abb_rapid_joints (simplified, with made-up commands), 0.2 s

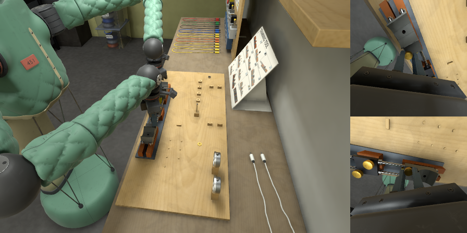R joints 89 42 -96 118 -94 86 51, 663 -107 101, 0 -2 -100, 42 -91 1, 20. L joints 101 43 -109 123 89 -76 -52, 629 123 101, 1 1 -100, 76 -64 0, 21. Torso joints 682. Base. Camera 866 -743 720, -13 73 -67, 99 15 -3
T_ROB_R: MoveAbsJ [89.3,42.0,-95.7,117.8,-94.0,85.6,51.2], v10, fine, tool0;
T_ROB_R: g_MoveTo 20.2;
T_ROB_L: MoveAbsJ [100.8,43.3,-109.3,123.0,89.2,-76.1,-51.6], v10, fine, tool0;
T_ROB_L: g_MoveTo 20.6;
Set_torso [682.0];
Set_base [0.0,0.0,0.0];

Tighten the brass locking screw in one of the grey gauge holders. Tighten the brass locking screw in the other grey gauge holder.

T_ROB_R: MoveAbsJ [88.3,42.1,-94.6,117.9,-94.3,85.2,79.8], v30, fine, tool0;
T_ROB_R: g_MoveTo 10.6;
T_ROB_L: MoveAbsJ [100.5,43.2,-109.3,123.0,89.2,-75.8,-80.6], v10, fine, tool0;
T_ROB_L: g_MoveTo 10.6;
Set_base [0.0,-0.1,0.0];
